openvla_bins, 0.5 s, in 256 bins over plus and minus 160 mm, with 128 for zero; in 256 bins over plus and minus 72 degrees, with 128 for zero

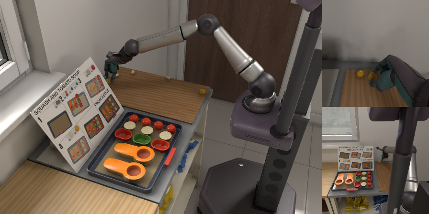R -257 -146 1767, -21 85 48, -65 -49 58, 12, tips 15 27 124, 15 63 126, 7 44 71, -10 40 64, -21 40 57. Base. Camera 1080, 1 -78 -63

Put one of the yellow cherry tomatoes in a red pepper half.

192 173 65 128 118 120 0 128 128 128 128 128 128 128 128 128 128 128 128 128 128 128 128 128 128
